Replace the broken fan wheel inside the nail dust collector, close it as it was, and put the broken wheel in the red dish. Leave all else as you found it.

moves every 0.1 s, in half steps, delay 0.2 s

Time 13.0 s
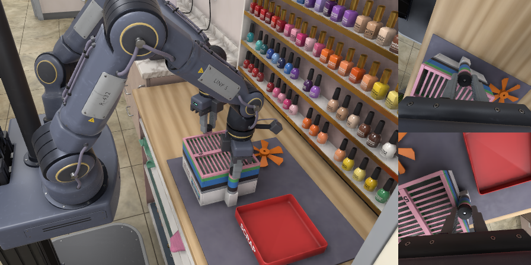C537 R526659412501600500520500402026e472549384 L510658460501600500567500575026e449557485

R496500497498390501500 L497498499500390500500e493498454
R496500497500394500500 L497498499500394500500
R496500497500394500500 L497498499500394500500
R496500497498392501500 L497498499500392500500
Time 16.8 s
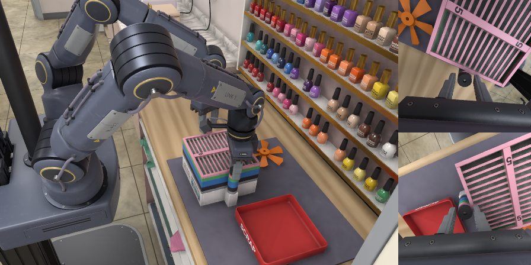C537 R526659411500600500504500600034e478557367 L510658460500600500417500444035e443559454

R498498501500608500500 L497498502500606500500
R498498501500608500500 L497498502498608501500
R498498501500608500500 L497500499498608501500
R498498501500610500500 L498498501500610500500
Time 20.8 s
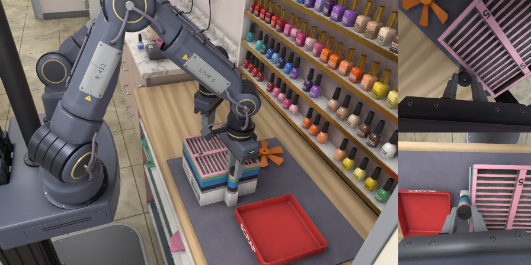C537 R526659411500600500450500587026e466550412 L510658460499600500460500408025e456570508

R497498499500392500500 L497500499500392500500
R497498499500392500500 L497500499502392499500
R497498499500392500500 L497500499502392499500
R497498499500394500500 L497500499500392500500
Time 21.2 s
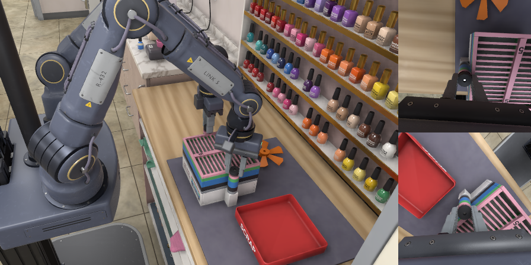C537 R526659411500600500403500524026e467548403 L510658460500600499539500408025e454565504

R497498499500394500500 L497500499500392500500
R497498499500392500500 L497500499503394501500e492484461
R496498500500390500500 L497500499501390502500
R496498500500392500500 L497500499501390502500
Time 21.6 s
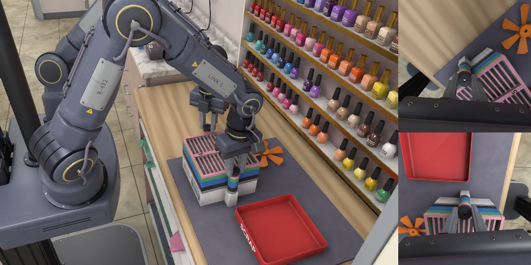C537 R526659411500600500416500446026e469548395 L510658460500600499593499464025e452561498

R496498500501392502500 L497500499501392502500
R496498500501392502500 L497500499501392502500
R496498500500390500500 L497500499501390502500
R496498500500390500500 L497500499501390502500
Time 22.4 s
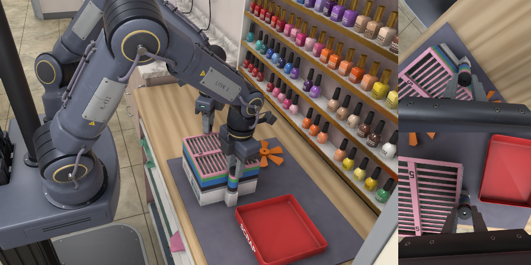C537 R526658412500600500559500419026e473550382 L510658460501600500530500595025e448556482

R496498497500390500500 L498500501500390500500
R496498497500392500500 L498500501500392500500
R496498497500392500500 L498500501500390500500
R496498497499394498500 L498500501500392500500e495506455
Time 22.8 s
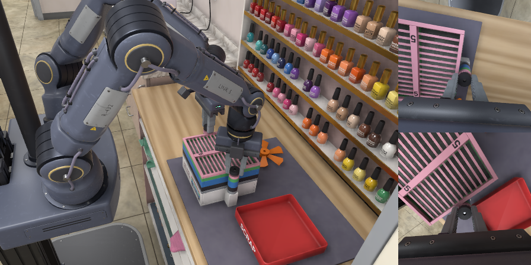C537 R526658412500600501599500489026e474552377 L510658460500600500450500587025e446555474

R496498497499392498500 L498500501500392500500
R496498497500392500500 L498500501500394500500
R499498498500392500500 L498500501500392500500
R499498498500392500500 L498500501500390500500
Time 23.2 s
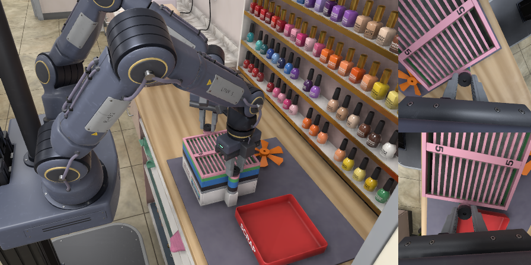C537 R526658412500600500577500564026e476554372 L510658460500600500403500523025e444556465

R499498498500394500500 L498500501500394500500
R499498498500392500500 L498500501500394500500
R499498498500390500500 L498500501500390500500
R499498498500394500500 L498500501500392500500
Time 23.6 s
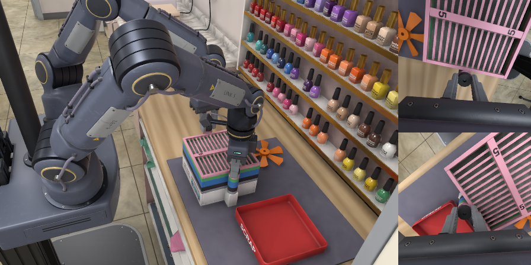C537 R526658412500600500505500600026e478556368 L510658460500600500417500445025e443558456

R497498499500418500500 L498498501500418500500
R497498499500462500500 L498498501500462500500
hold
hold
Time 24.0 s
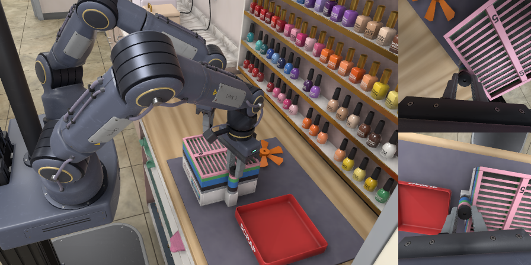C537 R526658411500600500443500582026e479559364 L510658460500600500468500405025e442561448

R497498499500502500510 L498498501500502500510
R497498499500502500509
hold
hold
hold
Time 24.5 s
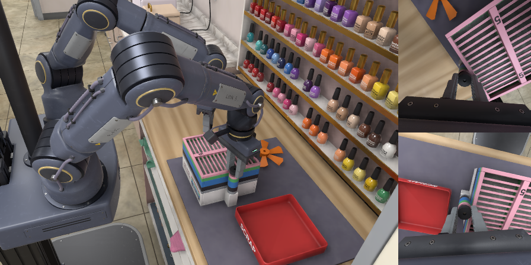C537 R526658411500600500442500581026e479559364 L510658460500600500469500405026e442561448

hold
R497498504500510500500 L497500502500510500500
R497498504500550500500 L497500502500550500500
R498498501500590500500 L497500499500588500500
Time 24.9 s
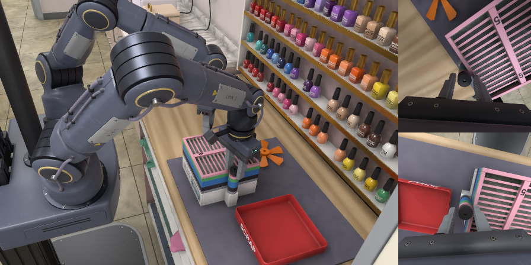C537 R526658411500600500442500582035e479559363 L510658460500600500469500405035e442561448

R498498501500608500500 L498498501500606500500e506488536
R498498501500610500500 L498498501500610500500
R498498501500606500500 L497498502498608501500
R497498502500608500500 L497498502498610501500
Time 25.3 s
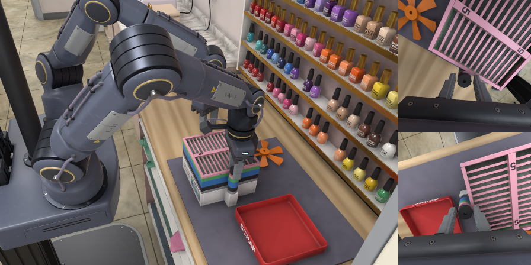C537 R526658411500600500495500600035e478557367 L510658460500600500423500436035e443559453

R497498502499608498500 L498498501499608498500
R497498499499608498500 L498498501499608498500
R498498501500610500500 L498498501500608500500
R498498501500608500500 L498498501500606500500
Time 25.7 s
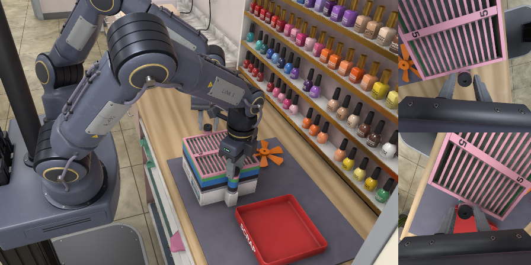C537 R526658411500600500568500573035e476555371 L510658460500600500401500512035e444556463

R498498501500610500500 L497500499500608500500
R497498502500608500500 L496500500500608500500
R497498502500608500500 L497498502500610500500
R498498501500608500500 L497498502498608501500
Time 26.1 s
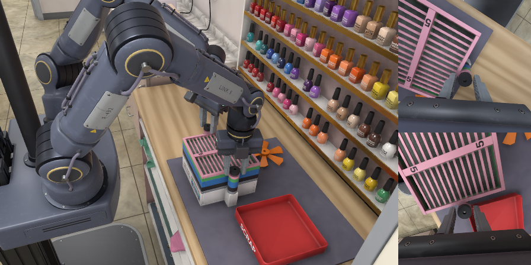C537 R526658411500600500600500500035e474552375 L510658460500600500440500580035e446555472

R498498501500610500500 L498498501498610501500e511506533
R498498501500610500500 L498498501500608500500
R496500500500610500500 L497498499500610500500
R496500500500608500500 L497500499500608500500
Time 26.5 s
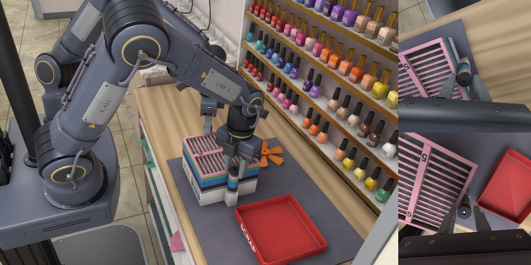C537 R526658411500600500568500427035e473551380 L510658460500600500518500598035e447556480

R498498501500610500500 L498500501500610500500
R498498501500610500500 L498500501500610500500
R498498501500608500500 L498498501499608498500
R497498499500608500500 L497498499499608498500
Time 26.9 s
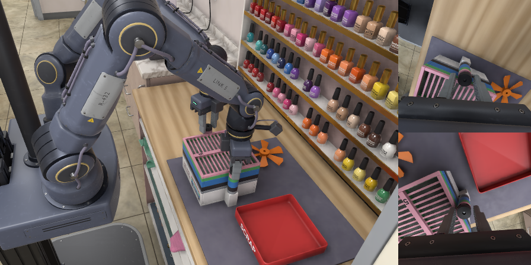C537 R526658411500600500493500400035e471549386 L510658460500600500584500554035e449558488

R497498499500606500500 L496498500500606500500
R498498501500610500500 L496500500500610500500
R498498501500610500500 L498500501500610500500
R498498501500608500500 L498498501500608500500
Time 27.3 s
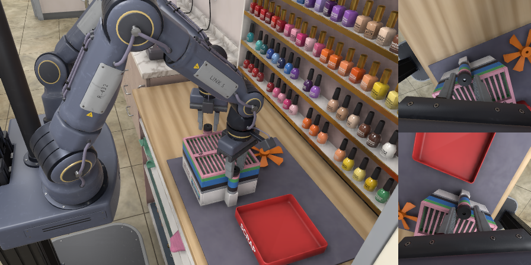C537 R526658411500600500423500436035e470548392 L510658460500600500597500476035e451560495

R498500501500606500500 L498498501500606500500
R497500499499608498500 L497498499500608500500
R497498499499608498500 L497500499500610500500
R496498500500608500500 L498500501498608501500
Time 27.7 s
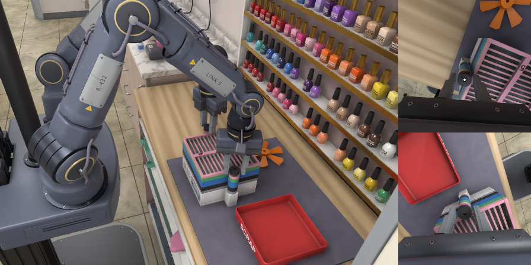C537 R526658411500600500401500513035e468548400 L510658460500600500549500413035e453564502

R498498501500608500500 L498498501498606501500
R498498501500600500500 L498498501499600498500
R498498501500558500500 L497498499499558498500
L497498499500520500500
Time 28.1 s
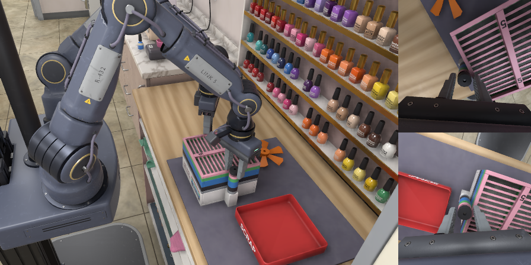C537 R526658411500600500442500582035e466549409 L510658460499600500469500405035e456569507

hold
hold
R497500499500500500465 L497500499500500500465
hold
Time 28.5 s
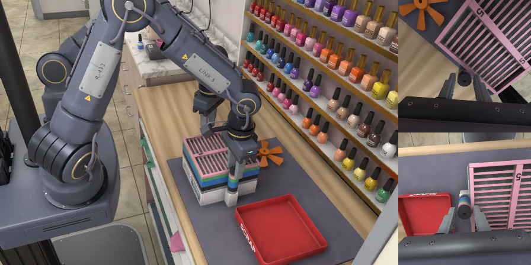C537 R526658411500600500465500594035e465550412 L510658460500600500446500416035e456570509

hold
hold
hold
L497498499
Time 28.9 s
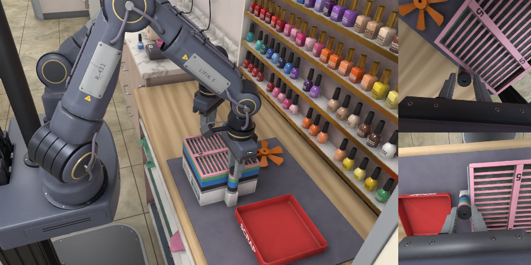C537 R526658411500600500465500594026e465550412 L510658460500600500446500416032e456570509

R497498499500488500500 L497498499500490500500
R497498499500450500500 L497498499500450500500
R497498499500412500500 L497498499500410500500
R497498499500396500500 L497498499500396500500
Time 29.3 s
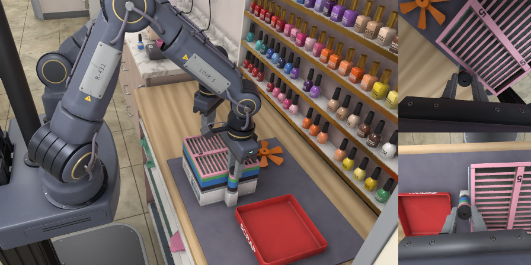C537 R526658411500600500457500590026e465550412 L510658460500600500452500412026e456570509

R497498499500392500500 L497498499500392500500
R497498499500392500500 L497498499500392500500
R497498499500390500500 L497498499500390500500
R497498499500390500500 L497498499500390500500
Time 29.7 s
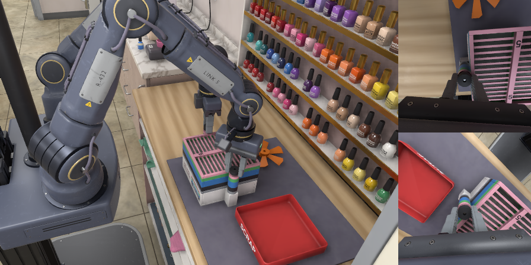C537 R526658411500600500406500535026e467548404 L510658460500600500528500404026e454566504

R497498499500390500500 L497498499500390500500
R497498499500390500500 L497498499501390502500
R497498499502390499500 L497498499501390502500
R497498499500394500500 L498498501501392502500
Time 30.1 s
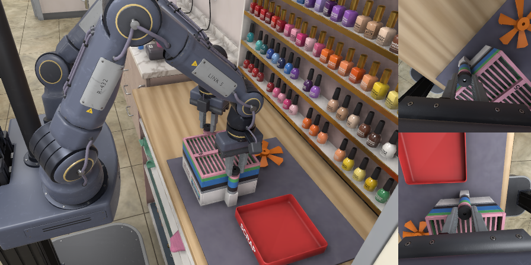C537 R526658411500600499411500454026e469548395 L510658460500600499590499456026e452562498

R496498500500392500500 L498498501501390502500
R496498500500390500500 L498498501501390502500
R496498500500392500500 L498498501501392502500
R496498500500390500500 L497498499501390502500e492490456
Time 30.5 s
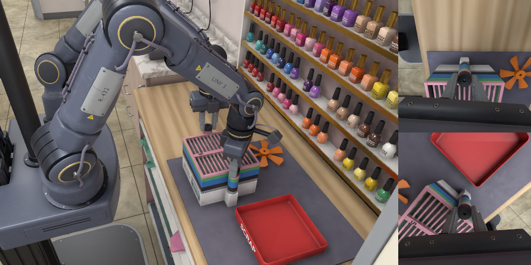C537 R526658411500600500471500404025e471549388 L510658460501600500594500534026e450559491

R496498500501390502500 L497498499501390502500
R497498499501390502500 L497498499500392500500
R496498497500390500500 L497498499500390500500
R496498497500390500500 L497498499500390500500
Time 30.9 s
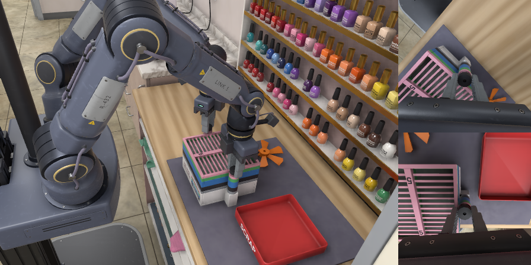C537 R526658412500600500550500413025e472550382 L510658460500600500539500592026e448556483

R496498497500392500500 L497498499500392500500
R496498497500392500500 L497498499500392500500
R496498497500392500500 L498498501500392500500
R496498497498390501500 L498498501500390500500
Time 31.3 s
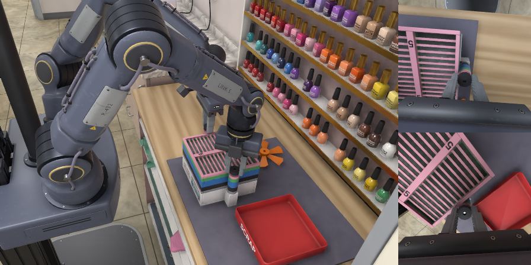C537 R526658412500600500597500478025e474552377 L510658460500600500460500592026e446555475

R497498499498390501500 L498498501500390500500
R497498499500392500500 L497498499500390500500
R497498499500392500500 L497498499500392500500
R497498499500390500500 L497498499500392500500
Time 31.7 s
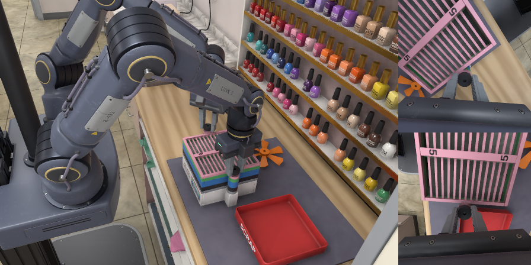C537 R526658412500600500583500556025e476554372 L510658460500600500406500533026e445556467

R499498498500390500500 L497498499500390500500
R499498498500392500500 L497498499500392500500
R499498498500394500500 L498498501500394500500
R497498499499392498500 L498498501500392500500
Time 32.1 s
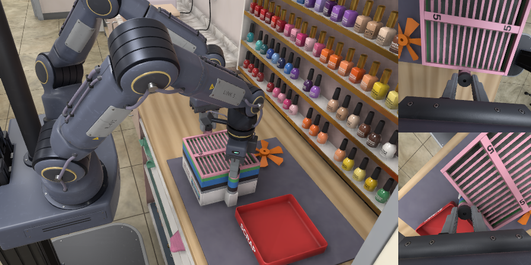C537 R526658412500600500515500599025e477556368 L510658460500600500412500453026e443557458

R497498499499402498500 L498498501500402500500e498522455
R497498499500440500500 L498498501500440500500
hold
L498498501500498500500
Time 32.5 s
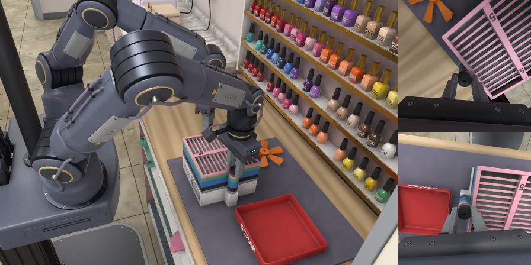C537 R526658411500600500445500583025e479559364 L510658460500600500466500406026e442561448

hold
R497498499500500500510 L498498501500500500510
L498498501500502500509
hold
L498498501500500500500
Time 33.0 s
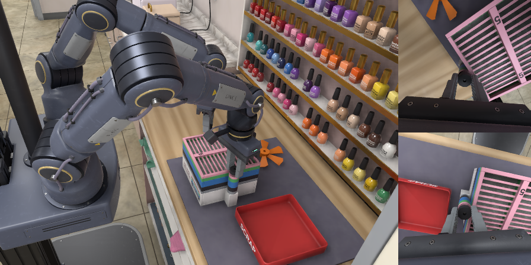C537 R526658411500600500442500581025e479559363 L510658460500600500469500405026e442562447

hold
hold
R497498504500512500500 L497498502500510500500
R499498503500550500500 L497498502500550500500
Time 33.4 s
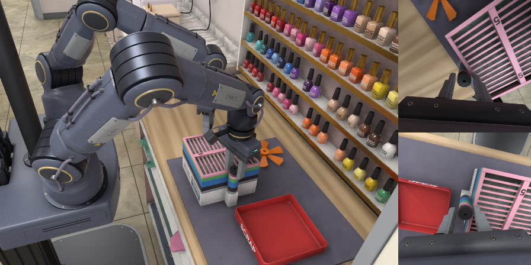C537 R526658411500600500442500581035e479559363 L510658460500600500469500405035e442562447

R498498501500588500500 L497500502500590500500
R497498502500606500500 L498500501500606500500
R497498502500608500500 L498498501500608500500
R498498501498606501500 L498498501500606500500
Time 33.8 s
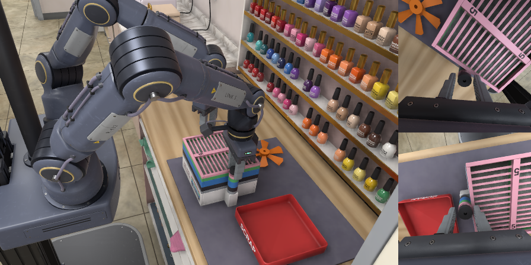C537 R526658411500600500484500599035e478558365 L510658460500600500430500429035e442560451

R498498501498608501500 L498498501498606501500
R498498501500610500500 L497498502498610501500
R497498502500608500500 L497498502500608500500
R496498500500610500500 L497498499500608500500
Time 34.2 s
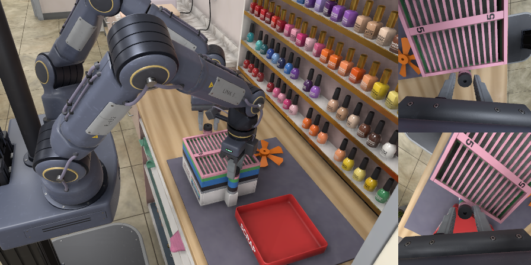C537 R526658411500600500561500579035e477555370 L510658460499600500400499501035e444557461

R498498501499610498500 L498498501500610500500
R498498501499608498500 L498498501500610500500
R497498502500608500500 L497500502498608501500
R498498501500608500500 L498498501498606501500
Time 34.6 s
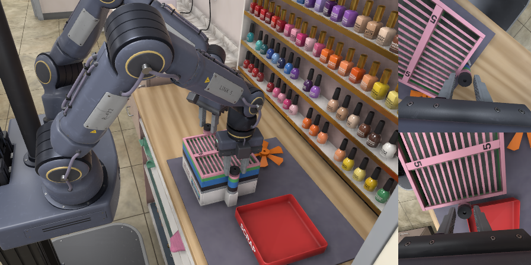C537 R526658411500600500600500510035e475553374 L510658460500600501433499575035e445555470

R498498501500608500500 L497498499500608500500
R498498501500608500500 L497498499499608498500
R496498500500608500500 L497500502500608500500
R497498502500610500500 L497500502500610500500
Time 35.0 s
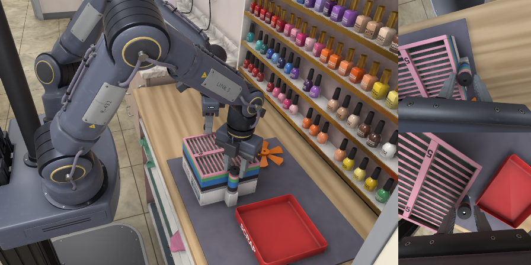C537 R526658411500600500575500434035e473551379 L510658460500600501508499600035e447556478

R498498501500610500500 L498498501500608500500
R498498501500606500500 L498498501500606500500
R497498499500608500500 L497498499498608501500e509510529
R497498499500608500500 L497500499498606501500
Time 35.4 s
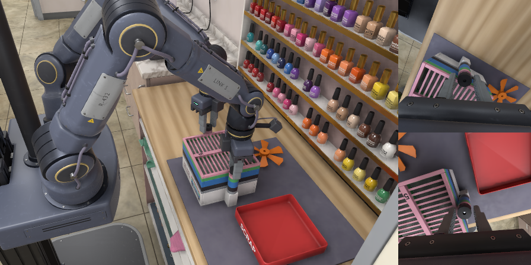C537 R526658411500600500503500400035e472549384 L510658460500600500579499562035e449557487

R498498501500608500500 L498500501500608500500
R498498501500608500500 L498500501500608500500
R498498501500606500500 L497498499500608500500
R497500499500608500500 L497498499499608498500
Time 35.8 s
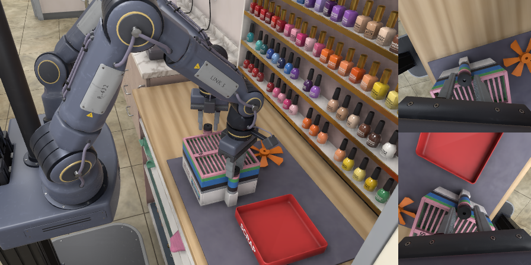C537 R526658411500600500429500430035e470548390 L510658460500600500599500485035e451560493

R497500499500610500500 L497498502499610498500
R498498501500608500500 L497500502500608500500
R498498501499606498500 L497500499500606500500
R498498501499608498500 L497498499500608500500
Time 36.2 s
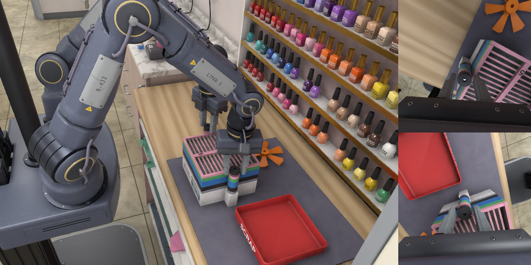C537 R526658411500600500400500503035e468548397 L510658460500600500557500418035e453563500

R496498500500608500500 L498498501500608500500
R497498499500610500500 L498498501498610501500
R498500501500598500500 L498500501498598501500
R498500501500558500500 L497500499500560500500
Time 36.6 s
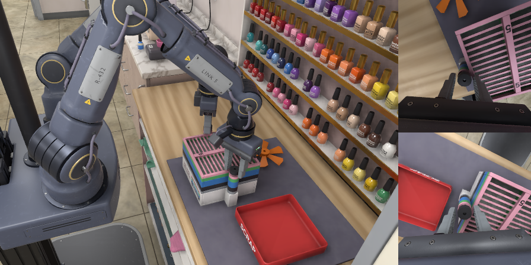C537 R526658411500600500434500575035e466548406 L510658460500600500480500402035e455567506

R497498499500520500500
hold
hold
R497498499500498500464 L498498501499500498465
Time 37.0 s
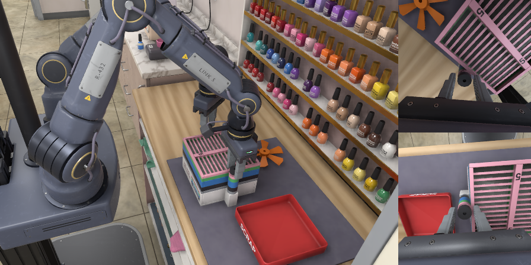C537 R526658411500600500466500594035e465549412 L510658460499600500446500416035e456570509

hold
L498498501500500500500
hold
hold
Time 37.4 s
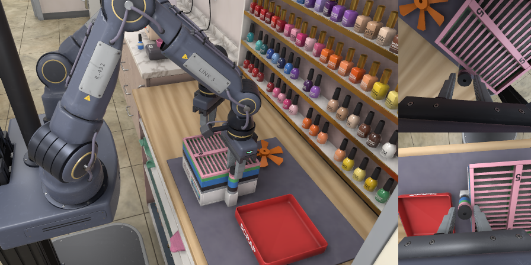C537 R526658411500600500465500594035e465549412 L510658460500600500446500416035e456570509

hold
R500500500500490500500 L497500499500490500500
R500498500500450500500 L497498499500450500500
R500498500500410500500e511494457 L497498499500410500500
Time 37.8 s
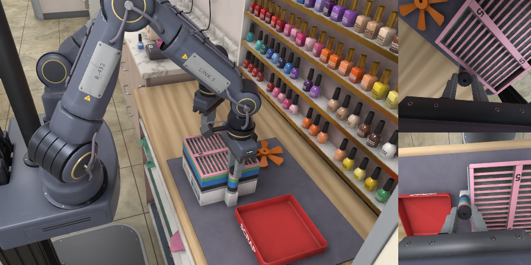C537 R526658411500600500464500593027e465549412 L510658460500600500446500416026e456570509

R500498500500392500500 L497498499500394500500
R498498501500392500500 L497498499500394500500
R498498501502390499500 L497498499500390500500
R498498501502392499500 L497498499500390500500
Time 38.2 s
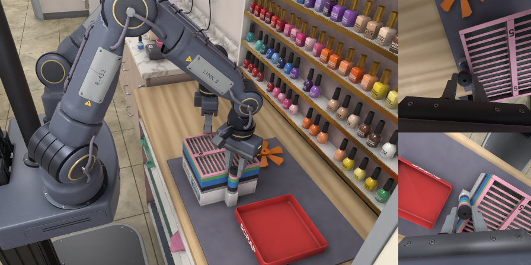C537 R526658411500600500415500553026e467548405 L510658460500600500508500400026e455567506

R498498501500392500500 L497498499500390500500
R498498501500390500500 L498498501501390502500
R497498502502390499500 L498498501501392502500
R497498502502394499500 L498498501500394500500
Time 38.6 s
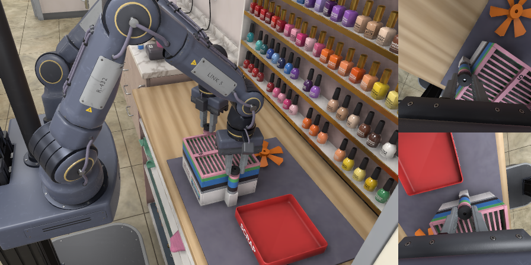C537 R526658411500600499404500474026e469548396 L510658460500600499579499439026e452562500

R496498500500392500500 L498498501500392500500
R496498500500390500500 L498498501501390502500
R496498500500394500500 L498498501501392502500
R496498500501390502500 L498498501501390502500
